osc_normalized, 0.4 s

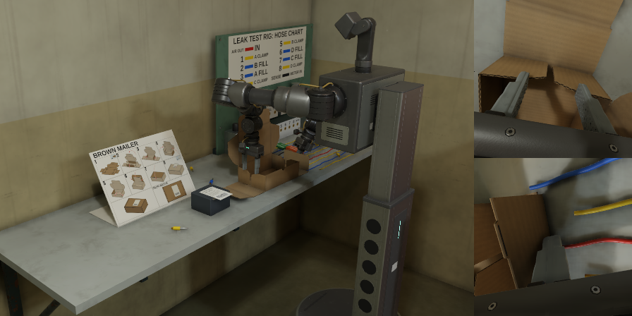R 485 -210 825, 21 39 -90, 4 -92 -39, 0. L 477 142 887, 1 0 -100, 100 0 1, 60. Base. Camera -912 1780 1721, 63 -70 -34, -74 -67 1

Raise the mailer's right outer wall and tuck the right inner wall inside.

[-0.001, 0.152, 0.279, -0.017, -0.201, -0.047, 0.55, 0.000, 0.000, 0.000, 0.000, 0.000, 0.000, -0.12, 0.000, 0.000, -0.001]
